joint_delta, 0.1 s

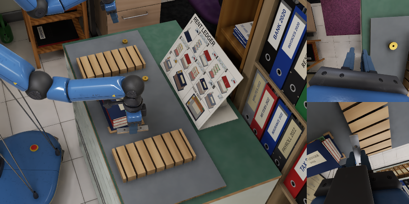R joints 5 39 64 0 -103 -15, 652 -267 144, 0 0 -100, 17 -99 0, 19. L joints 29 20 83 0 -89 159, 547 473 78, 22 12 -97, 15 -99 -9, 22. Torso joints 803. Base. Camera 663 -1154 1309, 4 66 -75, 100 -1 5

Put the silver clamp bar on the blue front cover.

R500500501500500500481 L500500501500500500500
